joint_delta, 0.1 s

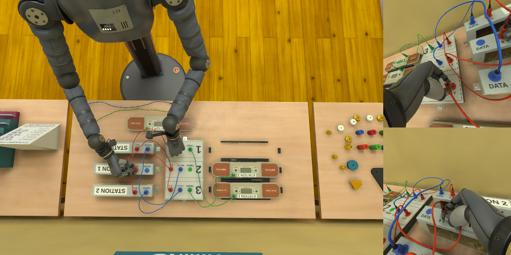R joints 21 13 -24 71 44 -26 23, 649 -85 106, 25 66 -71, 97 -16 19, 0, tips 17 38 124, 16 57 127, 7 45 62, -10 43 55, -22 42 50. L joints 26 16 -38 85 11 -70 50, 572 107 80, -9 -17 -98, -98 -17 12, 0, tips 13 -37 123, 16 -58 126, 7 -45 63, -10 -43 56, -22 -41 51. Torso joints 807. Base. Camera 663 196 1261, -15 3 -99, 16 99 0

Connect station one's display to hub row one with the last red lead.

R499500499501501498500501t501529487i506465483m500500500r500500500l501500500 L504494494493491493502500t503483494i503519492m500500501r500500500l500500500 B500500500
